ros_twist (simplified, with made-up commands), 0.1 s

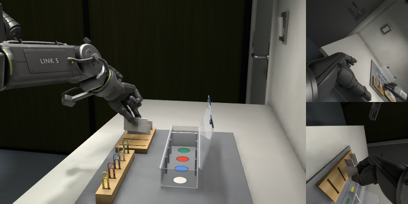R 543 -74 67, 57 -5 -82, 8 100 0, 0, tips 13 34 104, 20 46 105, 5 45 105, -8 34 52, -17 33 47. L 400 286 128, 34 -94 -8, -85 -34 41, 81, tips 13 10 103, 18 -89 104, 3 -89 105, -11 -90 102, -24 -88 86. Base. Camera 641 -791 302, -7 97 -25, 100 7 -1

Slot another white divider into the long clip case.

right_twist: {linear: {x: -0.002, y: 0.001, z: 0.044}, angular: {x: 0.00, y: 0.00, z: 0.00}}
right_gripper: {position: 0.000}
right_thumb: {thumb_x: 0.001, thumb_y: -0.011, thumb_z: 0.003}
right_index: {index_x: 0.000, index_y: 0.000, index_z: 0.000}
right_middle: {middle_x: 0.000, middle_y: 0.000, middle_z: 0.000}
right_ring: {ring_x: 0.000, ring_y: 0.000, ring_z: 0.000}
right_little: {little_x: 0.000, little_y: 0.000, little_z: 0.000}
left_twist: {linear: {x: 0.000, y: 0.000, z: 0.000}, angular: {x: 0.00, y: 0.00, z: 0.00}}
left_gripper: {position: 0.081}
left_thumb: {thumb_x: 0.000, thumb_y: 0.000, thumb_z: 0.000}
left_index: {index_x: 0.000, index_y: 0.000, index_z: 0.000}
left_middle: {middle_x: 0.000, middle_y: 0.000, middle_z: 0.000}
left_ring: {ring_x: 0.000, ring_y: 0.000, ring_z: 0.000}
left_little: {little_x: 0.000, little_y: 0.000, little_z: 0.000}
cmd_vel: {linear: {x: 0.000, y: 0.000}, angular: {z: 0.00}}
